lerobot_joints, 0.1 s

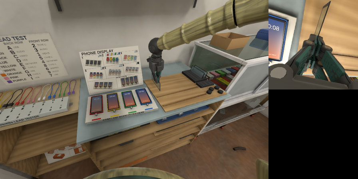R joints 137 23 36 102 -56 -63 33, 752 -150 960, 4 -14 -99, 28 -95 15, 0. Torso joints 533. Base. Camera 135 0 1391, 76 0 -65, 1 -100 0
{"j1.pos": 136.6, "j2.pos": 22.6, "j3.pos": 36.3, "j4.pos": 101.6, "j5.pos": -55.8, "j6.pos": -63.5, "j7.pos": 33.5, "grip.pos": 0, "t1.pos": 533.2, "forward.pos": 0.0, "left.pos": 0.0, "turn_left.pos": 0.0}

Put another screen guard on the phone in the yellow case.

{"j1.pos": 137.5, "j2.pos": 18.7, "j3.pos": 38.1, "j4.pos": 104.0, "j5.pos": -54.5, "j6.pos": -62.4, "j7.pos": 38.5, "grip.pos": 0, "t1.pos": 532.2, "forward.pos": -0.1, "left.pos": 0.0, "turn_left.pos": 0.0}
